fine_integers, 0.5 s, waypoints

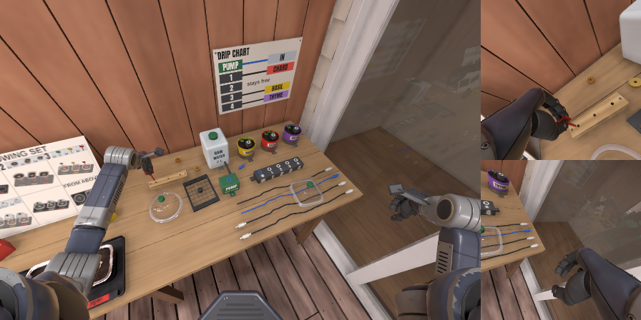R 362 -477 1015, 0 0 -100, 82 -57 0, 22, tips 15 29 124, 24 66 126, 7 65 125, -10 41 66, -22 39 59. L 591 385 930, 0 0 -100, -93 -37 0, 0, tips 15 -38 124, 23 -53 125, 6 -54 125, -10 -41 57, -22 -41 52. Base. Head 0 49. Camera 111 0 1548, 66 0 -75, 0 -100 0
36250,-47732,101519,27780,14641,-10,2176,1473,2863,12443,2355,6561,12562,659,6518,12477,-1005,4077,6624,-2152,3936,5940,59110,38511,92979,-26006,17593,23,20,1499,-3828,12396,2320,-5331,12545,586,-5366,12520,-958,-4138,5697,-2175,-4139,5167,0,0,0,-10,8493

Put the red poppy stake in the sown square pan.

36265,-47821,101478,27744,14692,-14,2159,1457,2846,12444,2353,6566,12560,657,6524,12475,-1010,4074,6579,-2086,3946,5885,53110,36865,98896,-24386,19808,-64,0,1628,-5190,11895,2160,-4556,12251,550,-4806,12237,-1059,-4227,5607,-2171,-4225,5078,1,-38,-4,-14,8490
